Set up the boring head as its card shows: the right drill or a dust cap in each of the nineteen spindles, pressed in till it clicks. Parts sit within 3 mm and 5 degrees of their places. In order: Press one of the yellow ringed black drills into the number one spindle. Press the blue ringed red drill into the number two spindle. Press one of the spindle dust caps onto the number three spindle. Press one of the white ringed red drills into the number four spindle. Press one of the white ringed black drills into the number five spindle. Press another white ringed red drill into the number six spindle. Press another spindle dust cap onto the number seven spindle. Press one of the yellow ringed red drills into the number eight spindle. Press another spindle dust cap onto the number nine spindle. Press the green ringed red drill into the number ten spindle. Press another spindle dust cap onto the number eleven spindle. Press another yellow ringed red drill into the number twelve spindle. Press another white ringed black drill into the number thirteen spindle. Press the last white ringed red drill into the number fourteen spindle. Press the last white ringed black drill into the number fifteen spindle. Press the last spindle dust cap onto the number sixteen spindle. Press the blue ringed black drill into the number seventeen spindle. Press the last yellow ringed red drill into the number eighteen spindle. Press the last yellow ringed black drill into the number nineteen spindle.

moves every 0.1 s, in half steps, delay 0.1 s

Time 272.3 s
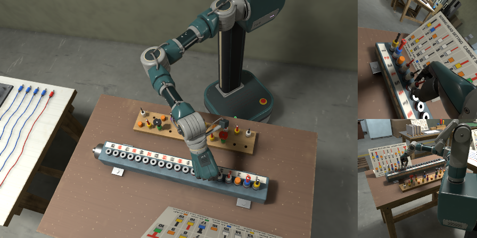C561 R499743322500600500532500405006t515531624i516560625m507545562r490542556l478542551e455702419

Rt500499500i500501500
Rt500499500i500501500
R503496503t500498500i500501500
R503492503t500497500i500502500
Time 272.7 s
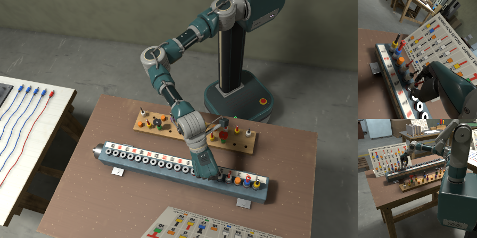C561 R499742322501600500532500405010t515529624i515562626m507545563r490542556l478542551e455702419

R501470504t500496500i500505499m500498503r500500503l500499503
R501446504m500497506r500499504
R500420506t500499500i500503500m499500506r500498507l501498506
R496410514m499500507l501499503
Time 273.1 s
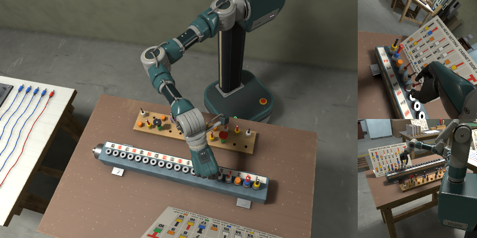C561 R499735322501600500532500405014t515525624i515566625m507543566r490542558l478541553e455702419

R484436546500500497500m500500504r500500504l500500503
R471476579502500496500m500499503r500500502l500500502
R461506598502500493500m500500502r500500502
R461522601502500493500
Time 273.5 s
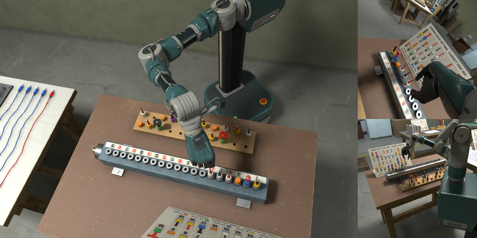C561 R494723333502600500532499405015t515525624i516568625m506542572r490540564l478540558e448700429

R462532600503500492500r500500501l501500501e452504600
R464532598503498492500m500501501e459506602
R464532598503498492500m500501501e466508604
R464532598503500492500e475506605
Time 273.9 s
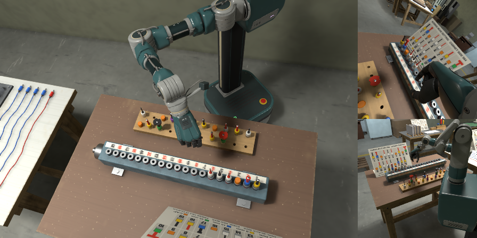C561 R487729351507600502532499405015t515525624i516568625m506543573r490540566l479540559e441701446

R462534597503500492500l500499501e486510608
R462534597503500492500e491514606
R464536595503500492500e499516605
R467538590503500495500e504518602
